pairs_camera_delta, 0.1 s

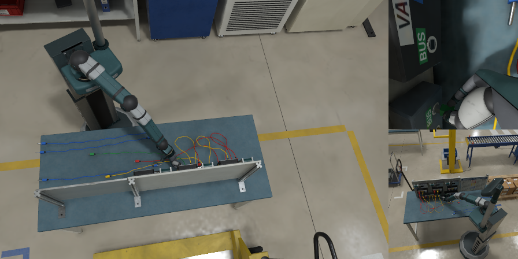R -63 263 1898, 84 54 -6, -21 43 88, 0, tips 14 37 123, 16 59 125, 7 45 63. Base. Camera 2802, 11 -37 -92

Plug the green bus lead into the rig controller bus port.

position x=+2 y=+4 z=-2 rotation rx=+0.0 ry=+0.0 rz=+0.2 thumb thumb_x=+9 thumb_y=+31 thumb_z=-15 index index_x=+6 index_y=-32 index_z=-17 middle middle_x=+0 middle_y=+0 middle_z=+1 | base forward=+0 left=+0 turn_left=+0.0
